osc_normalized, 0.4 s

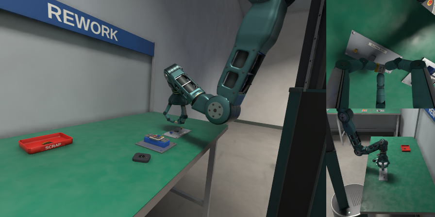R 303 -274 855, 0 -1 -100, 43 90 -1, 23, tips 0 -20 136, 17 10 136, -17 10 136. Base. Camera 270 466 1036, 14 -98 -15, -99 -15 7

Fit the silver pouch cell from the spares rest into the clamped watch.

[0.109, 0.294, 0.002, -0.007, 0.004, 0.593, 0.89, 0.000, 0.000, 0.000, 0.000, 0.000, 0.000, 0.000, 0.000, 0.000, 0.000, 0.000, 0.000]
